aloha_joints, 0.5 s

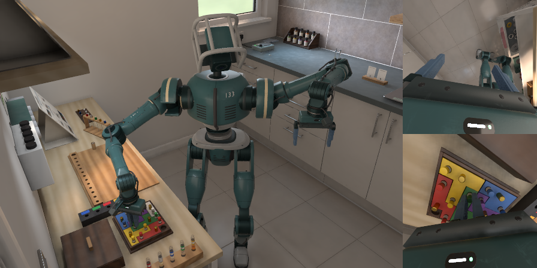R joints 64 45 -73 79 -108 84 42, 523 -298 55, 0 -1 -100, -18 -98 1, 12. L joints -1 116 17 113 120 -93 28, 345 380 355, 0 0 -100, 0 -100 0, 110. Torso joints 382. Base. Camera 1408 141 1013, -85 -14 -51, -14 99 -4
[-0.022, 2.025, 0.297, 1.970, 2.093, -1.622, 0.488, 1.00, 1.115, 0.793, -1.281, 1.376, -1.877, 1.472, 0.732, 0.10, 0.382, 0.000, 0.000, 0.000]

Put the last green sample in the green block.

[-0.023, 2.025, 0.297, 1.969, 2.093, -1.622, 0.487, 1.00, 1.111, 0.796, -1.279, 1.379, -1.876, 1.465, 0.732, 0.24, 0.382, 0.000, 0.000, 0.000]
